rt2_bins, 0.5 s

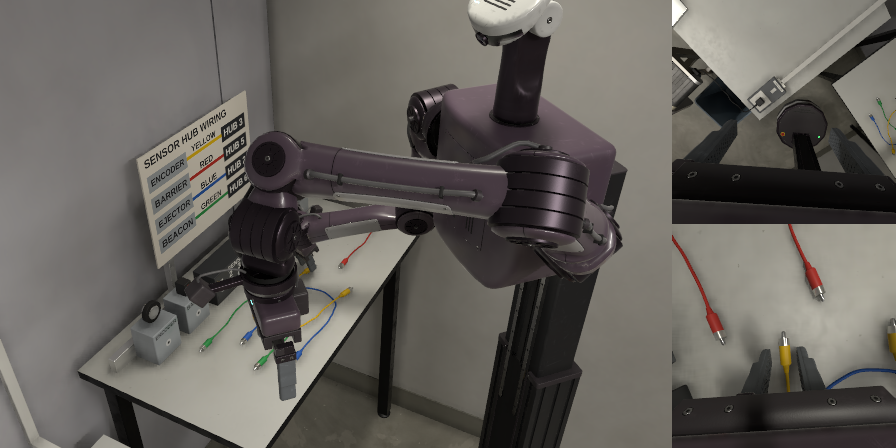R 267 -533 29, -31 -14 -94, -42 91 0, 30. L 528 227 500, 0 0 -100, 0 -100 0, 110. Base. Camera 652 844 1146, -26 -78 -57, -95 32 0

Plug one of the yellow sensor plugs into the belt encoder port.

0 128 128 119 128 128 128 255 128 128 128 128 128 128 0 128 128 128
